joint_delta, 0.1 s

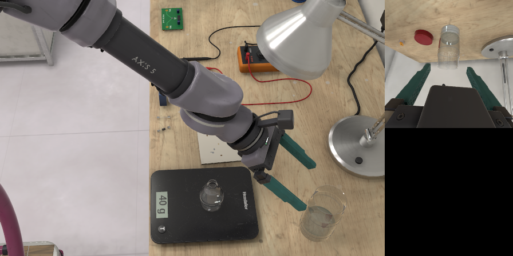R joints 87 49 -7 86 -100 13 -69, 131 -920 156, -29 -69 -66, 93 -38 0, 80. Camera -262 -700 901, 58 -3 -82, -5 -100 0

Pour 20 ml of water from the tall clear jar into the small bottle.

R500508498489515489491500
